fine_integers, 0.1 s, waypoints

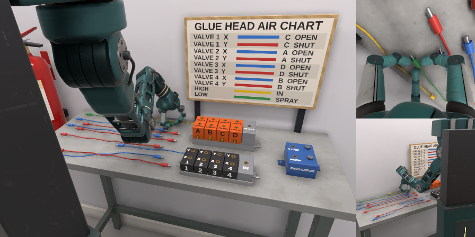R 533 184 0, 5 2 -100, -65 76 -2, 24, tips 0 -20 136, 17 10 136, -18 10 136. Base. Camera -194 -362 534, 72 50 -48, 54 -84 -5
53341,18382,12,-10688,28979,-49,2360,0,-2000,13642,1733,1000,13627,-1757,1015,13641,0,0,0

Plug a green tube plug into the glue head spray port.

53355,18363,-227,-10717,28828,-16,2402,0,-2038,13655,1743,1006,13716,-1799,997,13656,-33,0,5
